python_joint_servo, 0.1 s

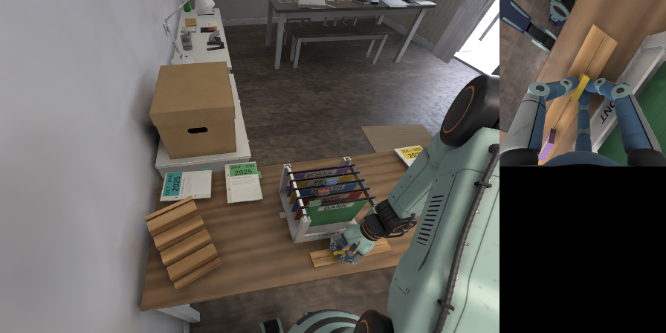R joints 39 44 130 52 24 -94, 244 -147 775, -2 34 -94, 100 5 0, 9, tips 0 -16 146, 8 7 144, -8 7 144. Torso joints 291. Base. Camera 47 198 1538, 63 -10 -77, -16 -99 0
arm.servo_j([0.688, 0.762, 2.261, 0.908, 0.420, -1.648])
arm.gripper.move(0.009)
arm.move_thumb(0.000, -0.016, 0.146)
arm.move_index(0.008, 0.007, 0.144)
arm.move_middle(-0.008, 0.007, 0.144)
torso.move(0.291)
base.move(0.000, 0.000, 0.000)

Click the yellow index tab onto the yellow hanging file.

arm.gripper.move(0.000)
arm.move_thumb(0.000, 0.002, 0.136)
arm.move_index(-0.010, -0.005, 0.131)
arm.move_middle(0.008, -0.004, 0.132)
